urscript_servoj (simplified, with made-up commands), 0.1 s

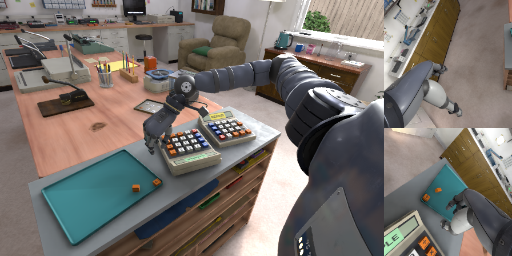R joints 102 91 -113 112 107 -46 -50, 442 -384 97, 12 -8 -99, 53 85 0, 16, tips 15 25 124, 16 69 125, 6 44 74, -10 40 65, -21 39 59. L joints 87 51 -60 120 68 -99 61, 503 197 294, 0 0 -100, -100 0 0, 96, tips 15 12 123, 21 -106 124, 4 -106 125, -13 -107 122, -28 -104 102. Torso joints 617. Base. Camera 255 123 534, 13 -83 -55, -98 -19 6
right: servoj([1.7772, 1.5901, -1.9796, 1.9479, 1.8685, -0.8094, -0.8713])
right: rq_move(213)
right: set_thumb([0.015, 0.025, 0.124])
right: set_index([0.016, 0.069, 0.125])
right: set_middle([0.006, 0.044, 0.074])
right: set_ring([-0.010, 0.040, 0.065])
right: set_little([-0.021, 0.039, 0.059])
left: servoj([1.5248, 0.8943, -1.0557, 2.0960, 1.1852, -1.7252, 1.0605])
left: rq_move(0)
left: set_thumb([0.015, 0.012, 0.123])
left: set_index([0.021, -0.106, 0.124])
left: set_middle([0.004, -0.106, 0.125])
left: set_ring([-0.013, -0.107, 0.122])
left: set_little([-0.028, -0.104, 0.102])
set_torso([0.617])
set_base([0.000, 0.000, 0.0000])

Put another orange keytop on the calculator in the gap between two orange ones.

right: servoj([1.7606, 1.5953, -1.9717, 2.0744, 1.5867, -0.7148, -0.5401])
right: rq_move(211)
right: set_index([0.015, 0.070, 0.126])
set_base([0.000, 0.000, 0.0003])
